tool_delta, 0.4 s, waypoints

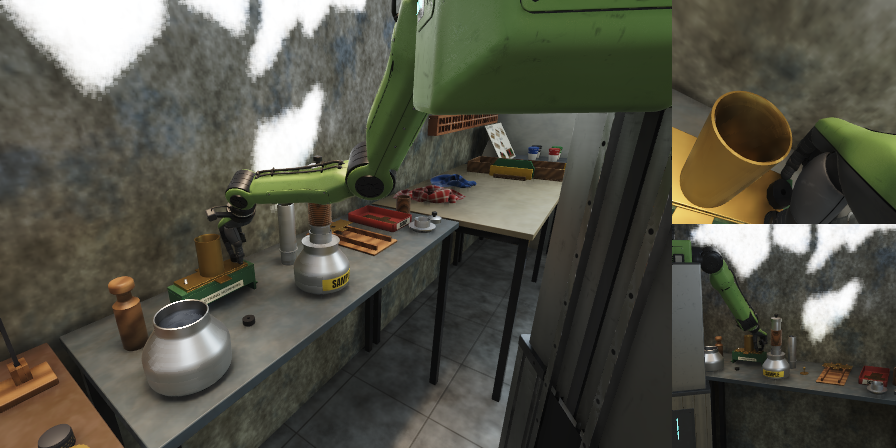R -268 379 818, 5 100 4, -61 0 79, 23, tips 14 20 124, 15 73 125, 6 44 74, -10 40 66. Base. Camera 480, -1 34 94, 100 2 0

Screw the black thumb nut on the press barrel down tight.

R501499499495481466496t500504500i500497500m500500500r500500500 B500500500
